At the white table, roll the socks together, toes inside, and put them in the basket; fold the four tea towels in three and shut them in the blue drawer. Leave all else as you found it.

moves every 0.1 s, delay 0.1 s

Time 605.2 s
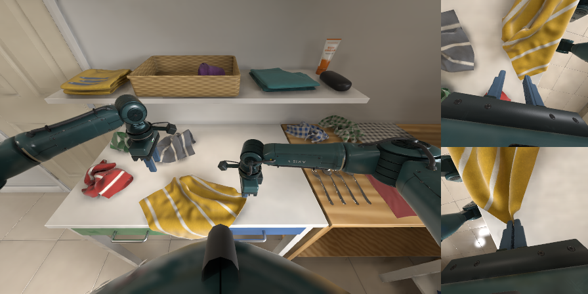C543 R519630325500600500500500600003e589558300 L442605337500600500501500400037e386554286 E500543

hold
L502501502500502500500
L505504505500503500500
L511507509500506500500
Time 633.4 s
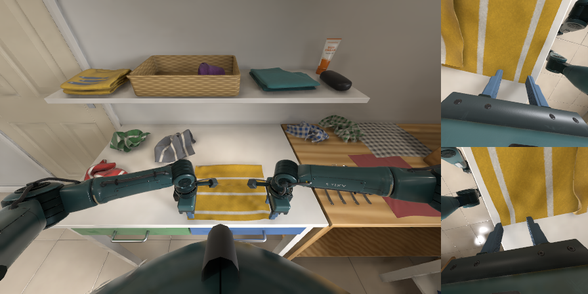C543 R543641315500600499500501600049e608561286 L472642315500600500500500400048e402578287 E500543

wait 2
R500502500 L500502500
R499505500501500500500 L500504499
R499506500 L501505499
R499505500 L501505499
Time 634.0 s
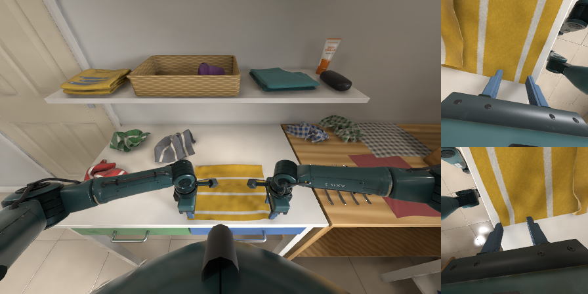C543 R543642315500600500500500600049e607561286 L472643315500600500500500400048e403578287 E500543

hold
R499501500
hold
hold
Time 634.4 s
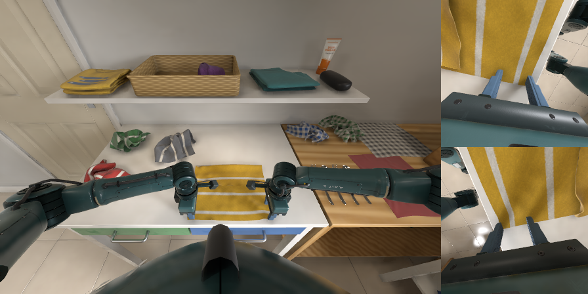C543 R542643315500600500500500600049e607562286 L473644315500600500500500400048e403579287 E500543

hold
R500502500 L500502500
R500503500 L500503500
R500504500 L500504500
R500504500 L500503500500500501500
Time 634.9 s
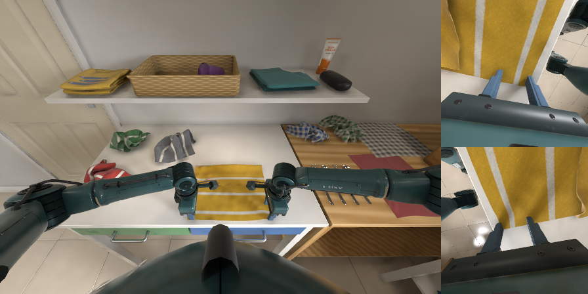C543 R542644315500600500500500600049e607562286 L473645315500600500500500400048e403579287 E500543

R500505500 L500504500
R500504500500500500493 L500504500500500500494
hold
L499504501500500500490
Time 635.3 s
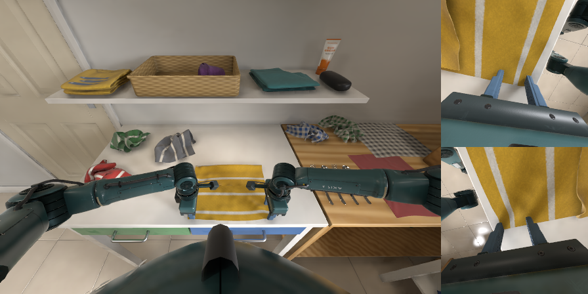C543 R542644316500600500500500600042e606563286 L473645315500600500500500400042e403579287 E500543

hold
L499503500500500500509
R501503501 L499503500
hold
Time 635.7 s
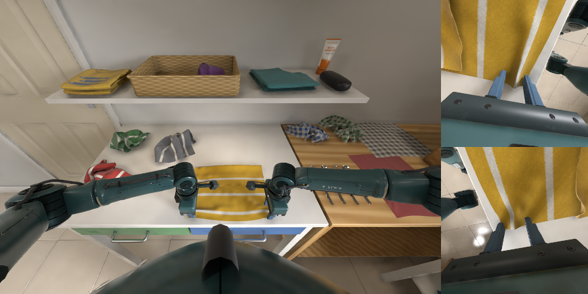C543 R542644316500600500500500600042e606563286 L473645315500600500500500400040e403579287 E500543

hold
R501503500500500500496 L500503500500500501494
hold
L499504500
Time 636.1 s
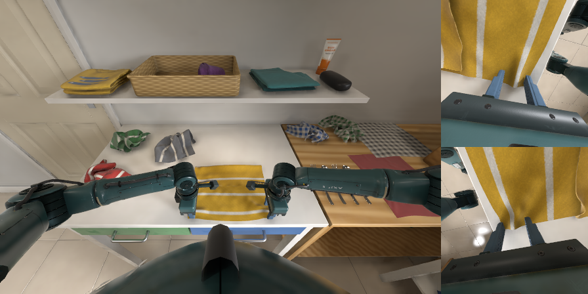C543 R542644316500600500500500600042e607563286 L473645315500600500500500400037e403579287 E500543

R501504500 L499504500
hold
L499503500
hold
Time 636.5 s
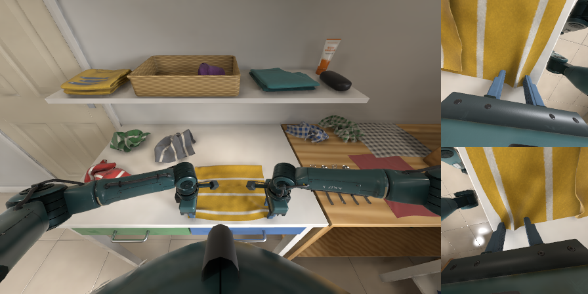C543 R542644316500600500500500600038e607563286 L473645315500600500500500400037e404579287 E500543

hold
R501503500500500499494 L499504500500500500495
hold
R500504500500500500500
L499503500
R500504500500500500495 L499503500500500501495
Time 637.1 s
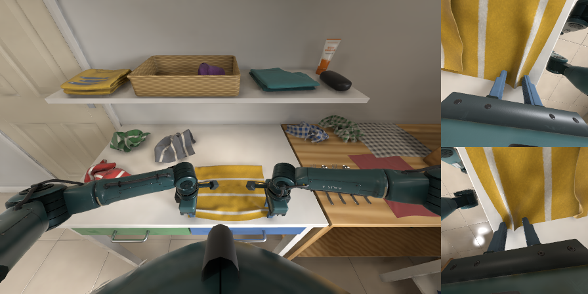C543 R542644316500600500500500600032e606563286 L473645315500600500500500400032e403579287 E500543

hold
R501503500 L499504500
hold
R501504501500500500495 L499504500500499500495
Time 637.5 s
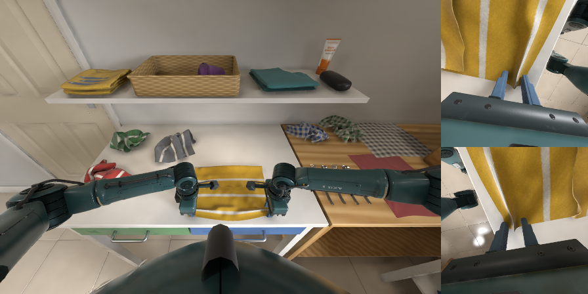C543 R542644316500600500500500600027e607563286 L473645315500600500500500400028e404579287 E500543

hold
L499503500500500500500
hold
R501503500500500499495 L499504500500500500495
hold
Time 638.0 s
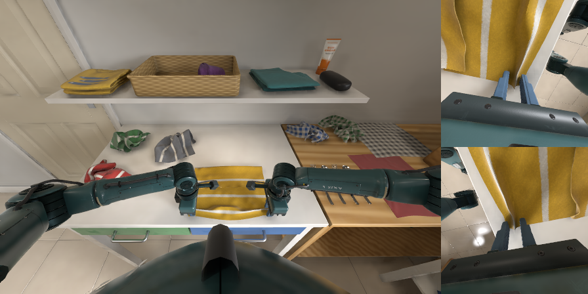C543 R542644316500600500499500600023e607563286 L473645315500600500500500400023e403579287 E500543

R500504500
L499503500
R501504500500500500495 L499503500500500501495
L499504500
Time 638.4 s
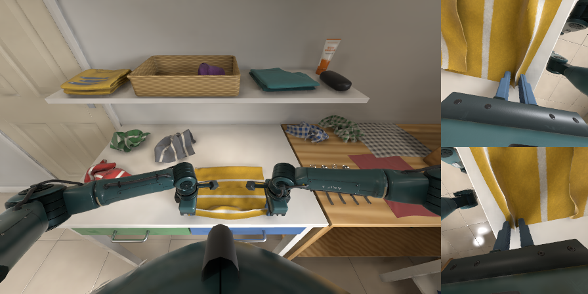C543 R542644316500600501499499600018e606563286 L473645315500600500500500400018e403579287 E500543

R501503500500500500495 L500504500500500500496
hold
R501504500499500500497 L499503500500500500496
hold
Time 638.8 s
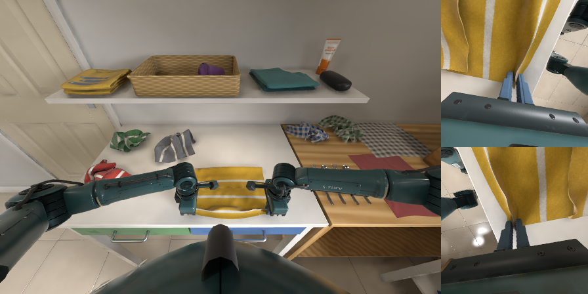C543 R542644316500600501499499600008e607563286 L473645315500600500500500400010e403579287 E500543

hold
L499504500
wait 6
L499503500
hold
hold
L500504500
hold
hold
hold
L499503500
hold
hold
hold
L500504500
hold
hold
hold
